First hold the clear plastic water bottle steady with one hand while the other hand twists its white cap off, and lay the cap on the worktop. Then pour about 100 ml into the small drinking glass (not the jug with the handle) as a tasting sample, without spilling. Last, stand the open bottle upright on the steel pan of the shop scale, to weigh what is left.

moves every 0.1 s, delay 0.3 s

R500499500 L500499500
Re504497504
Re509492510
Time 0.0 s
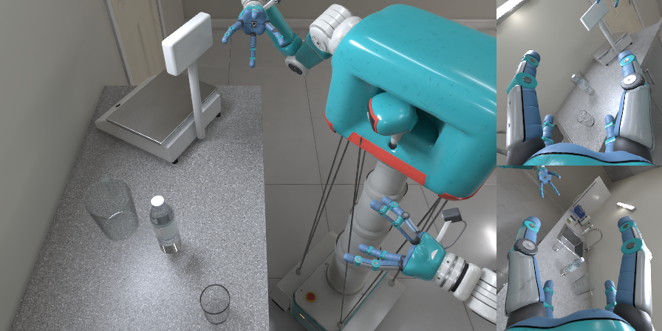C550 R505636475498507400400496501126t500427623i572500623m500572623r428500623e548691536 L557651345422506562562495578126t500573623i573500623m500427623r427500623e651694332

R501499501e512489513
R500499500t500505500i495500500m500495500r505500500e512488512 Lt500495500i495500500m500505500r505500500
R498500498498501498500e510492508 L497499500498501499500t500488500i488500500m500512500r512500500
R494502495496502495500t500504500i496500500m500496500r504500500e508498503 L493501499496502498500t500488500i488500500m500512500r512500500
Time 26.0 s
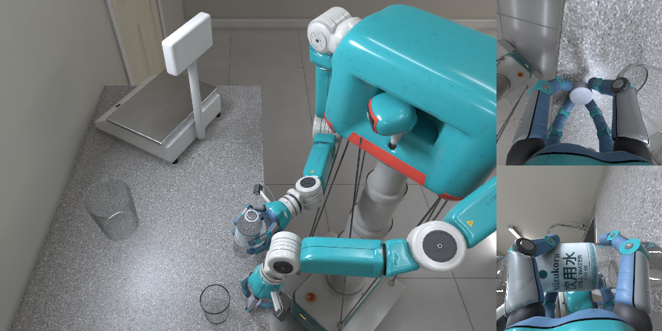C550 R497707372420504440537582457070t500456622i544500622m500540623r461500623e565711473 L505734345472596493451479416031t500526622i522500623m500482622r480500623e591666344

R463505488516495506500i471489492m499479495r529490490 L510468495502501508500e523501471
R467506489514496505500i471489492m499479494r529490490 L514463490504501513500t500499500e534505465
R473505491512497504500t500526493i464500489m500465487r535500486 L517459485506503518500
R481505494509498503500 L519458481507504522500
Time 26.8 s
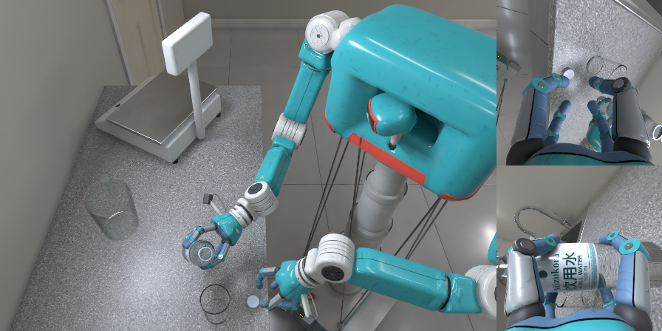C550 R469712363425519436527596496068t500457622i544500622m500539623r461500623e534708465 L514707337442581504455472415041t500528623i528500623m500473623r473500623e613667322

L508481492503502512500
L505489496502501506500
L503495499
L501497500500500501500
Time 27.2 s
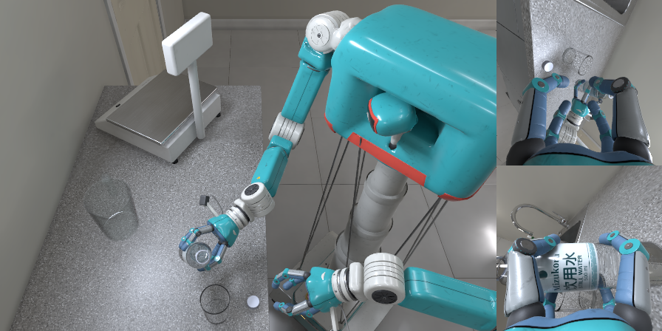C550 R468712362426519436526596498068t500457622i544500622m500539623r461500623e531707465 L520693331421560512461466415041t500528623i528500623m500473623r473500623e632670314

R501497501
hold
hold
hold
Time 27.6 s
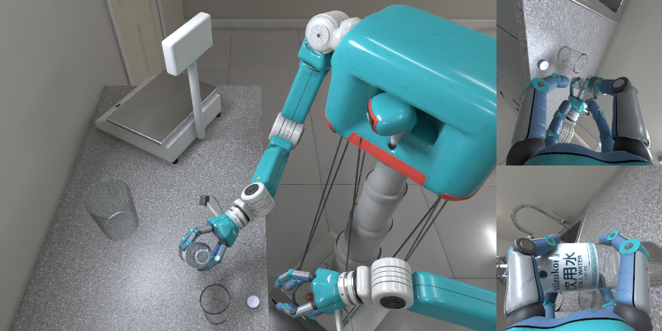C550 R468712363426519436526596498068t500457622i544500622m500539623r461500623e531707465 L520691330419557513462466414041t500528623i528500623m500473623r473500623e635670314

L501499501
hold
hold
hold
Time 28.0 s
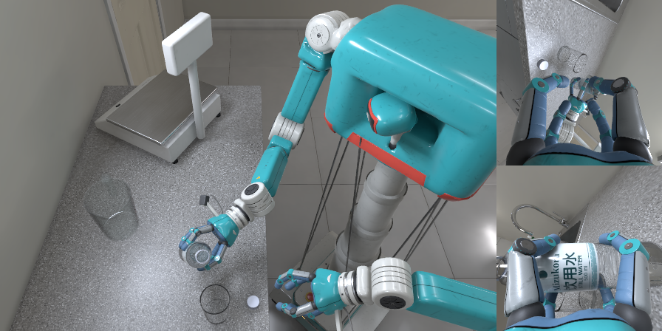C550 R468712363426519436526596498068t500457622i544500622m500539623r461500623e531707465 L520691330419557513462465414041t500528623i528500623m500473623r473500623e635670314

R501498500502500501500
R501499500504500502500
R501499499506500503500
R501499498507500504500
